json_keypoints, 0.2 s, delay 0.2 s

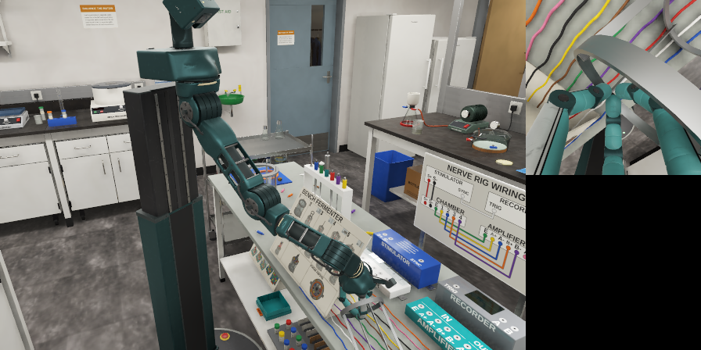R 618 31 97, 9 6 -99, -30 -95 -9, 3, tips 0 -12 153, 10 6 153, -5 3 150. Base. Camera 895 -800 875, -54 75 -38, 81 58 -2
{"arm": {"points": [607.1, 23.3, 215.8, 621.6, 41.6, 97.5, 614.7, 19.6, 95.5], "thumb": [0.0, -11.7, 152.5], "index": [10.1, 5.8, 152.8], "middle": [-5.5, 3.2, 149.9]}, "base": [0.0, 0.0, 0.000]}

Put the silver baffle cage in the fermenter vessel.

{"arm": {"points": [606.8, 18.0, 220.4, 626.7, 37.1, 102.5, 616.4, 6.3, 100.2], "index": [10.7, 5.6, 152.3], "middle": [-18.2, 10.6, 155.9]}}
